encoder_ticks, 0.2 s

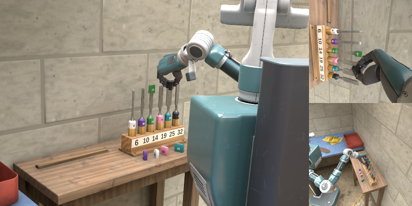R joints 82 22 -55 95 48 -80 -21, 655 8 242, 64 -29 -71, 40 91 -1, 8, tips 15 34 124, 24 56 125, 6 57 125, -10 42 56, -22 42 51. Torso joints 554. Base. Camera -673 382 502, 94 -23 -24, -22 -97 5
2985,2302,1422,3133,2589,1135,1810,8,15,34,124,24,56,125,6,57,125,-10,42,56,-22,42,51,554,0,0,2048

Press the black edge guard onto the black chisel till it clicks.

3023,2276,1420,3000,2555,1146,1798,0,16,45,121,23,51,123,6,52,123,-10,43,56,-21,41,51,554,0,0,2048
